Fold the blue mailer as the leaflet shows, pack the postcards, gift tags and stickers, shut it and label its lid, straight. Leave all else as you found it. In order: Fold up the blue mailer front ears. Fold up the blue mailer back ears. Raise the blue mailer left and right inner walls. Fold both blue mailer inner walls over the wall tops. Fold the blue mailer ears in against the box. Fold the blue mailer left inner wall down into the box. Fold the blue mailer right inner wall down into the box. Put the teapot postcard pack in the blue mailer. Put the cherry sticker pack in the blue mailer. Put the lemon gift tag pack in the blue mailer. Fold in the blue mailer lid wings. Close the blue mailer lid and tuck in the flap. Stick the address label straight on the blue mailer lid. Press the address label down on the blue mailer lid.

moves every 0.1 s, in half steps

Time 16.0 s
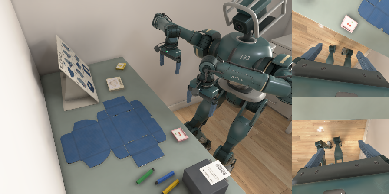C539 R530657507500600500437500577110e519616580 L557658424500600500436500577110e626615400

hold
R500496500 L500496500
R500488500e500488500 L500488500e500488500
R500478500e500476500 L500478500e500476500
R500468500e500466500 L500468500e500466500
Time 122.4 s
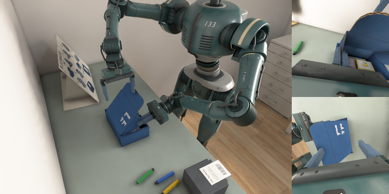C539 R470643428508598484411500455110e463576511 L488670412415524454452498588002e579627386

R519522509
R516528508
R514536509
R509540506
R502544503
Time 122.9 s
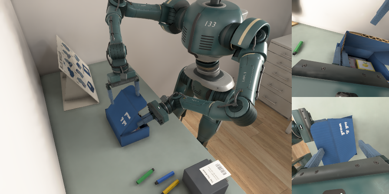C539 R474650430508598485411501454110e463577511 L488670412414523454452498588002e579627386

R494542499
R489538496
R484534492
R484526492 L500500500500502500500
R493508498e502496496
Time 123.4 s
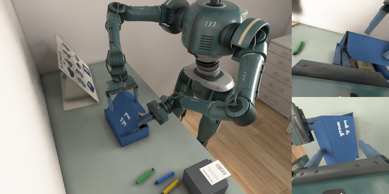C539 R472659429509599485411501454110e462583509 L487670412415524454452499588002e579627386

R505488504 L501500502501502502522
R511474504
R508470504
R503468500 L503500500
R500470500 L508498504
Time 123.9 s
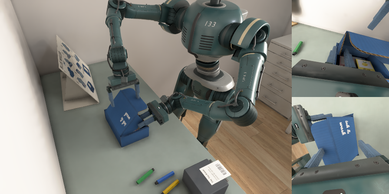C539 R474652430508599485411500454110e462578511 L488670412414523455453498588024e580627386

R500480500 L520496510
L532492516
L544488522e514500495
L550486528498502497516
L539490519494518485500
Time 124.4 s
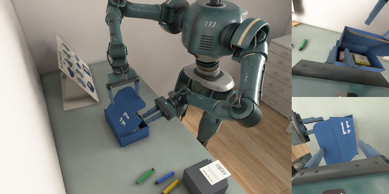C539 R474650430508599485411500454110e463577511 L497667418414524455454499589030e583627384

L522500503491538472527
L508504491488548464500e540408456
L504506485486552458527e531392462
L498506477485556456500e520382473
L494506475488554460500e511396484
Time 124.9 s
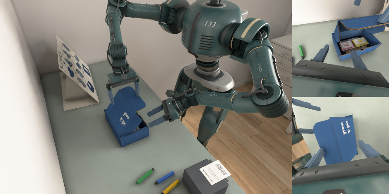C539 R474650430508599485411500454110e463577511 L500668415415551490500519598074e592603375

L494502482494532475500e517456493
Le525514497
L501500502502502499500e532542499
R500500500 Le531548502
Le531550505
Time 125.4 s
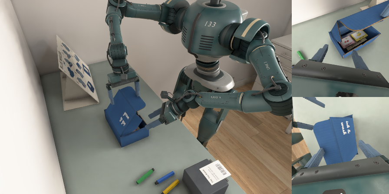C539 R474650430508599485411500454110e463577511 L499668413420561501516520597075e599604374

L498500501e528550507
Le529550509
Le526548511
Le525548514
Le522550516
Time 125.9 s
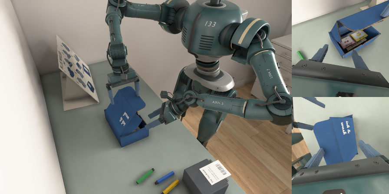C539 R474650430508599485411500454110e463577511 L499668413421561501517520596075e606617377

Le521550519
Le521550522
Le518550524
Le517550527
Le515550531
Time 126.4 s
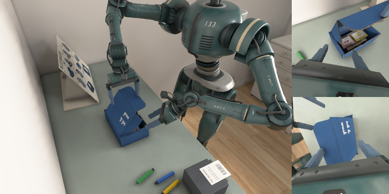C539 R474650430508599485411500454110e463577511 L500668413421561501517521596075e612631383

L499498498e515552534
Le513554538
L494504492497510492513e496526518
L485508479491532474500e461472477
L477508465487550462500e430438455
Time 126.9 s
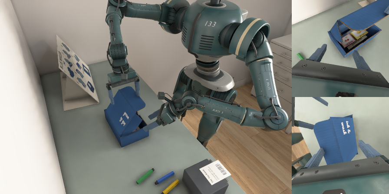C539 R474650430508599485411500454110e463577511 L498669411427568507529521593088e610637387

L473508463485556459500e411442467
L469510471485558456500
L466512481486556458500
L464512489486554461500
L464514499487550462500
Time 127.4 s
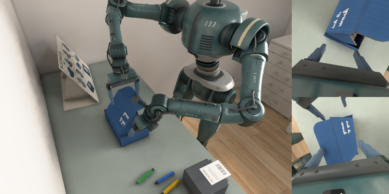C539 R474650430508599485411500454110e463577511 L489672404469592525578510561088e581625384

L469518508489540468500
L480524513494520485500
L491528512
L498526507498500501500
L498520504
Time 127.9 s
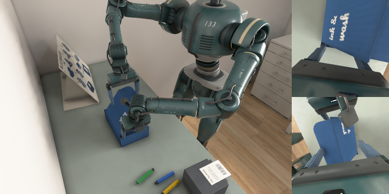C539 R474650430508599485411500454110e463577511 L484678407487596525589500545088e566623391

L500518503
L501516502
hold
hold
R491500494500498500500
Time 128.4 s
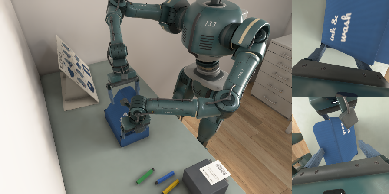C539 R474650430508599484411500454110e463577511 L484679407486596525589501545088e566624391

R486502491500496500500
R491514494
R500530500500500500494
R509550506500500500500e499514496
R514564509500500500488
